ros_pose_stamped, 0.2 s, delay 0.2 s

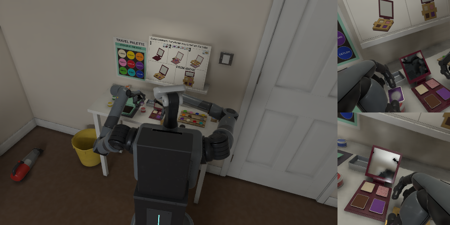R 559 90 37, 6 34 -94, 95 -32 -5, 16, tips 18 24 108, 26 68 109, 6 44 73, -13 40 65. L 602 250 82, 4 -44 -90, -96 24 -16, 13, tips 17 -25 108, 26 -65 109, 6 -44 69, -13 -41 60. Base. Camera -677 -51 1021, 79 7 -61, 13 -99 6
right_pose: {position: {x: 0.5590, y: 0.0899, z: 0.0369}, orientation: {x: -0.802, y: -0.571, z: -0.127, w: 0.122}}
right_gripper: {position: 0.0158}
right_thumb: {thumb_x: 0.0177, thumb_y: 0.0239, thumb_z: 0.1078}
right_index: {index_x: 0.0259, index_y: 0.0684, index_z: 0.1088}
right_middle: {middle_x: 0.0056, middle_y: 0.0439, middle_z: 0.0730}
right_ring: {ring_x: -0.0132, ring_y: 0.0403, ring_z: 0.0646}
left_pose: {position: {x: 0.6023, y: 0.2498, z: 0.0821}, orientation: {x: 0.584, y: -0.780, z: 0.193, w: 0.120}}
left_gripper: {position: 0.0127}
left_thumb: {thumb_x: 0.0171, thumb_y: -0.0255, thumb_z: 0.1082}
left_index: {index_x: 0.0256, index_y: -0.0654, index_z: 0.1089}
left_middle: {middle_x: 0.0056, middle_y: -0.0440, middle_z: 0.0686}
left_ring: {ring_x: -0.0133, ring_y: -0.0411, ring_z: 0.0604}
base: {forward: 0.0000, left: 0.0000, turn_left: 0.000}

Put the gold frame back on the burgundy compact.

right_pose: {position: {x: 0.5249, y: 0.0224, z: 0.0407}, orientation: {x: -0.824, y: -0.561, z: -0.069, w: 0.034}}
right_gripper: {position: 0.0175}
right_thumb: {thumb_x: 0.0177, thumb_y: 0.0227, thumb_z: 0.1078}
right_index: {index_x: 0.0258, index_y: 0.0690, index_z: 0.1092}
right_middle: {middle_x: 0.0056, middle_y: 0.0439, middle_z: 0.0746}
right_ring: {ring_x: -0.0132, ring_y: 0.0403, ring_z: 0.0666}
left_pose: {position: {x: 0.6021, y: 0.2495, z: 0.0823}, orientation: {x: 0.584, y: -0.780, z: 0.192, w: 0.120}}
left_gripper: {position: 0.0089}
left_thumb: {thumb_x: 0.0175, thumb_y: -0.0284, thumb_z: 0.1071}
left_index: {index_x: 0.0257, index_y: -0.0622, index_z: 0.1077}
left_middle: {middle_x: 0.0056, middle_y: -0.0440, middle_z: 0.0687}
left_ring: {ring_x: -0.0134, ring_y: -0.0410, ring_z: 0.0605}
